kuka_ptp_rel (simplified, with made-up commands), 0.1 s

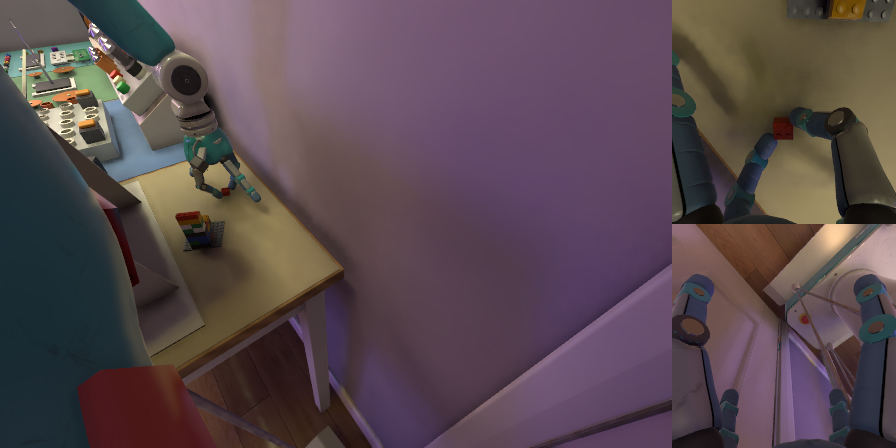R joints 11 39 -86 97 -164 60 172, 122 -222 671, -1 0 -100, 0 100 0, 126, tips 0 -73 123, 72 0 123, 0 72 123, -72 0 123. L joints 42 83 -100 88 100 -28 20, 284 558 821, 2 -7 -100, -97 -25 0, 19, tips 0 15 123, 95 0 110, 0 -17 123, -94 0 110. Torso joints 591. Base. Head 47 45. Camera 131 60 1188, 48 52 -71, 73 -68 0

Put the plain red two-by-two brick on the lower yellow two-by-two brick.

L: PTP_REL {A1 0.58, A2 1.84, A3 -0.85, A4 3.70, A5 -3.52, A6 0.42, A7 3.34}
L: GRIP(4.7)
